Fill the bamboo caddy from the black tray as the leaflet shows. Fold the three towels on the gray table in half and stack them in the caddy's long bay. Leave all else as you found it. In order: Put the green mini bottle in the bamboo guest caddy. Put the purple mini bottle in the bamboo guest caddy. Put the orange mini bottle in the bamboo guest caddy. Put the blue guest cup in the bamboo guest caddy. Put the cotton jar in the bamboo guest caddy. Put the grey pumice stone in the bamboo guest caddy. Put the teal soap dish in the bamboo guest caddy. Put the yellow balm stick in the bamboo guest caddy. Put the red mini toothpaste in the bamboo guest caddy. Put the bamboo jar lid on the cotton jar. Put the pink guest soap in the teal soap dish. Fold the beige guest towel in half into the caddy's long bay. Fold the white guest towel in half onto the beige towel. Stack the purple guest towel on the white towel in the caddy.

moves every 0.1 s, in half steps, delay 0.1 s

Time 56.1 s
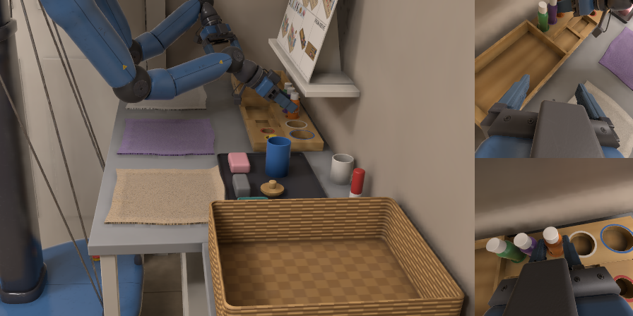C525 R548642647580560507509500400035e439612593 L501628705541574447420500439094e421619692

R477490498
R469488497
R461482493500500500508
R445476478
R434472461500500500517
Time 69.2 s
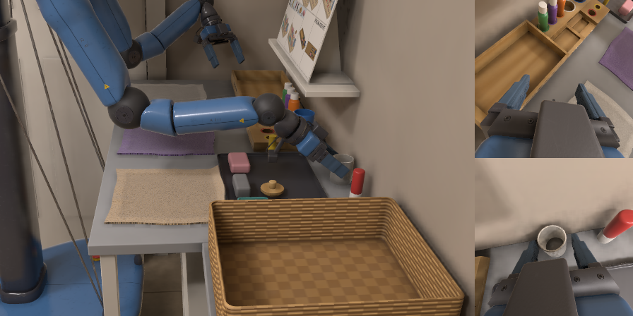C525 R571648558578562508509500400068e445615560 L501628705541574447420500439094e421619692

R511500501500502500497
R503500500
hold
hold
hold
hold
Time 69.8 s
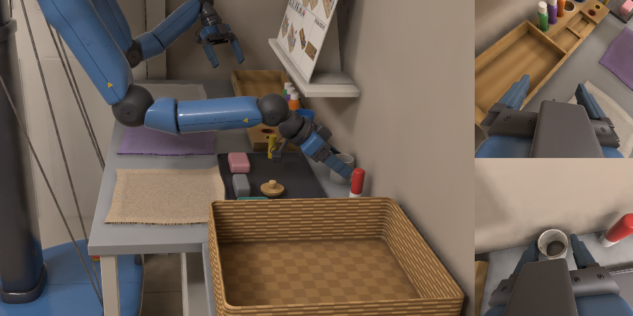C525 R572648559578562507509500400065e447614560 L501628705541574447420500439094e421619692

R500500500500500500495
hold
R500500500500500500495
hold
R500498500500500500495
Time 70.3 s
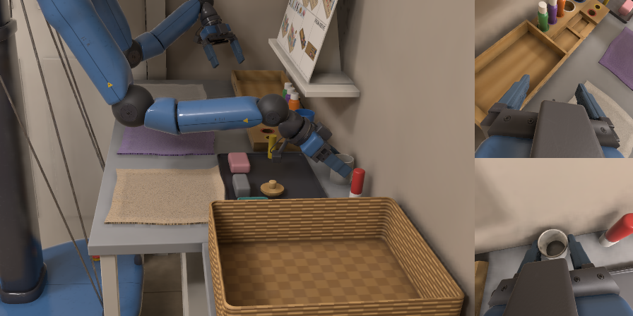C525 R572648559578562507509500400055e447614560 L501628705541574447420500439094e421619692

hold
R500498500499500498495
hold
hold
hold
R492488499
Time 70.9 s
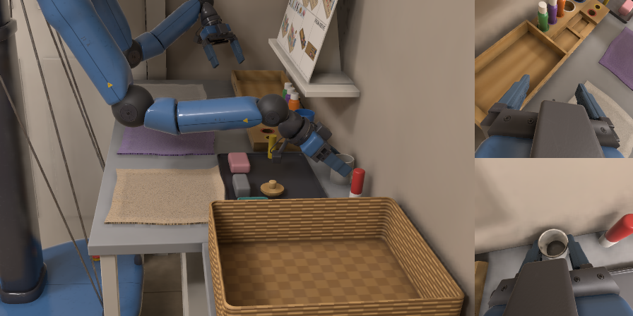C525 R573648559579561506509499400051e446614560 L501628705541574447420500439094e421619692

R483476498
R475472498
R463468496
R444462502
R430454509
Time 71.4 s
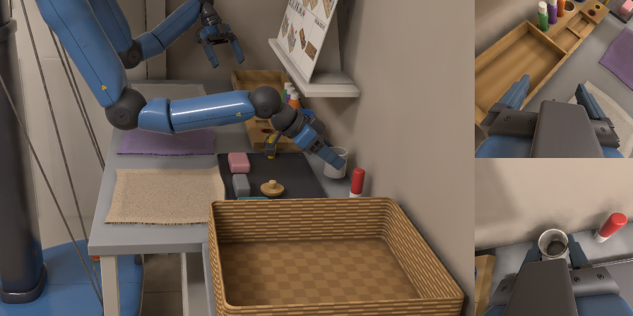C525 R565641558579561506509499400051e439618560 L501628705541574447420500439094e421619692

R424452521
R423452530
R425456538
R430462544
R447474562
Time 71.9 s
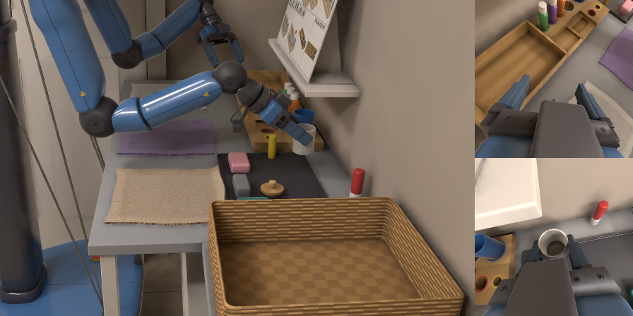C525 R546630564579561506508499400051e426623562 L501628705541574447420500439094e421619692

R464486582
R474494591
R480498592
R481502593
R483504592
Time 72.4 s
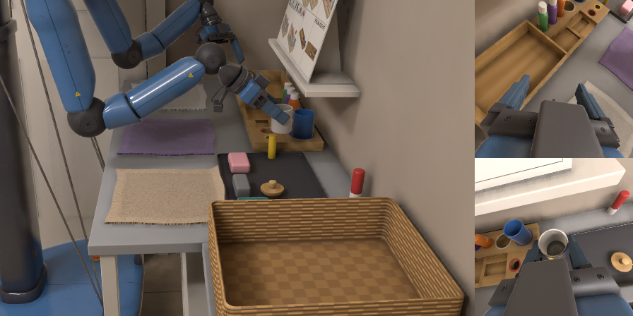C525 R535626588579561506508499400051e419624567 L501628705541574447420500439094e421619692

R487510591
R491516590
R495520592
R497522591
R502524587501498502500
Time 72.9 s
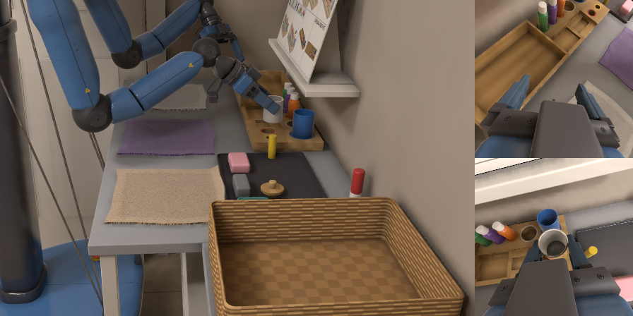C525 R533630614579561506508499400051e422623574 L501628705541574447420500439094e421619692

R513526582
R541530565
R564530543
R569520521503498500500
R562510509
